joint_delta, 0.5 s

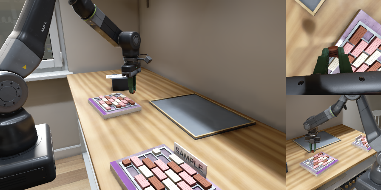R joints -27 41 84 0 54 75, 546 177 75, 1 0 -100, -73 -68 0, 17. Torso joints 394. Base. Camera 191 -702 370, 40 86 -32, 90 -43 -2

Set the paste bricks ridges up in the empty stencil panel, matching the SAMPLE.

R420455583504463357483 B500500500
